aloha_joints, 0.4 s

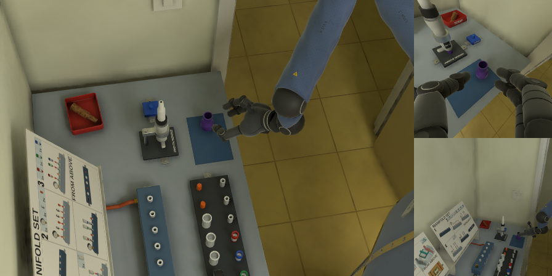R joints 108 37 -135 134 -58 -60 -87, 708 -223 893, 75 -6 -66, -7 -100 1, 53, tips 0 -38 176, 15 37 178, -15 37 178. Torso joints 688. Base. Camera 364 720 2558, 19 -45 -87, -88 -47 5
[1.877, 0.645, -2.350, 2.332, -1.016, -1.049, -1.518, 0.35, 0.000, -0.038, 0.176, 0.015, 0.037, 0.178, -0.015, 0.037, 0.178, 0.688, 0.000, 0.000, 0.000]

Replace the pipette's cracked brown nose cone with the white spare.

[1.711, 0.752, -2.182, 2.234, -0.939, -1.065, -1.782, 0.27, 0.000, -0.032, 0.176, 0.015, 0.030, 0.178, -0.015, 0.029, 0.178, 0.689, 0.000, 0.000, 0.000]
